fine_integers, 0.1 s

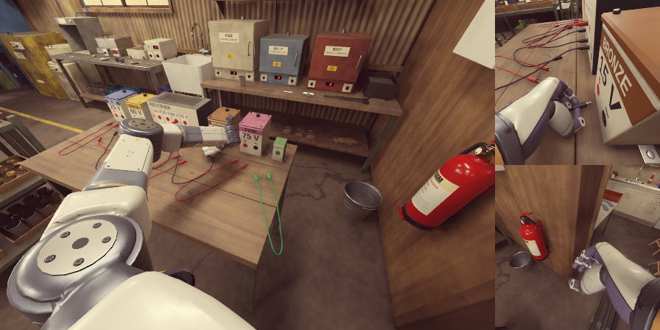R 526 -289 302, 42 28 -86, 55 -84 0, 22, tips 15 29 124, 21 65 126, 4 65 125, -12 66 122, -28 68 109. L 583 631 -2, 42 28 -86, 56 -83 0, 1, tips 17 -35 105, 19 -57 107, 6 -44 71, -10 -40 63, -21 -39 57. Base. Head 39 41. Camera 116 53 544, 59 47 -66, 62 -78 0
52573,-28869,30196,-27710,-8276,-7516,2157,1507,2869,12435,2099,6520,12575,407,6531,12501,-1243,6623,12179,-2751,6784,10919,58275,63090,-165,-27682,-8418,-7495,63,1748,-3468,10498,1856,-5683,10691,633,-4379,7063,-984,-4028,6302,-2102,-3942,5687,0,0,0,6743,7195

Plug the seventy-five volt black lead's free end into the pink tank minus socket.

52522,-28876,30229,-27709,-8276,-7524,2139,1503,2842,12440,2096,6510,12600,409,6482,12546,-1246,6637,12181,-2744,6769,10917,57657,61778,2237,-27894,-8289,-7653,6,1848,-3957,10292,1956,-4984,10383,631,-4378,6827,-987,-4033,6063,-2002,-3942,5487,2,2,1,6746,7201
